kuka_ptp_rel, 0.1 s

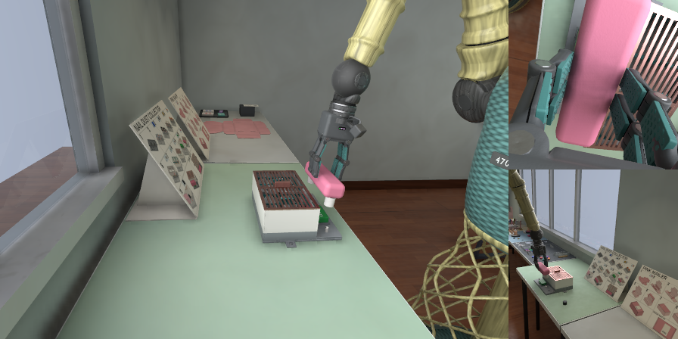R joints 158 -2 7 138 -5 -13 102, 524 -165 158, 14 1 -99, 99 1 14, 51. Torso joints 570. Base. Camera 797 507 426, -12 -92 -36, -99 11 4

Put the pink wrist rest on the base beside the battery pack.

PTP_REL {A1 -1.97, A2 -0.43, A3 -0.21, A4 0.32, A5 0.23, A6 2.35, A7 -0.18}
GRIP(45.6)
